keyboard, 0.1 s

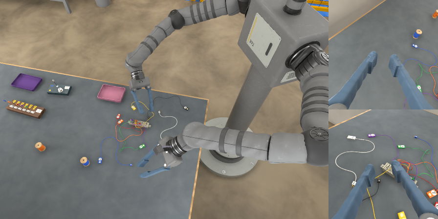R -106 949 617, 25 50 -83, -87 -26 -42, 36. L -93 830 276, -73 64 -24, -31 0 95, 26. Camera 1016, -1 84 55, 100 2 0

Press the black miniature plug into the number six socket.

R> d1 f7 s1 e1 l3
